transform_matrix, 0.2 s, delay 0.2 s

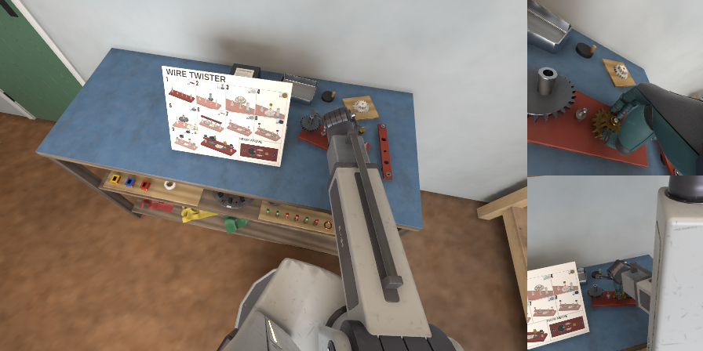R 625 293 889, 0 -1 -100, 99 -15 0, 31, tips 15 26 121, 23 74 123, 6 69 123, -8 29 65, -17 31 57. Base. Head 34 63. Camera 5 208 1663, 37 26 -89, 57 -82 0
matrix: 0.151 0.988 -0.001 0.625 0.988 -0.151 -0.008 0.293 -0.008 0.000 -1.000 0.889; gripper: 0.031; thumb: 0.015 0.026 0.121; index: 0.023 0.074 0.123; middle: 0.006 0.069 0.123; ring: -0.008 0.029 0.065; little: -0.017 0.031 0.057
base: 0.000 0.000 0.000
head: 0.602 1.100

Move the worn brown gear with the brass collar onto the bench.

matrix: 0.151 0.988 -0.001 0.626 0.988 -0.151 -0.008 0.294 -0.008 0.000 -1.000 0.913; gripper: 0.016; thumb: 0.017 0.046 0.115; index: 0.023 0.069 0.122; middle: 0.006 0.058 0.119; ring: -0.008 0.029 0.063; little: -0.016 0.031 0.058
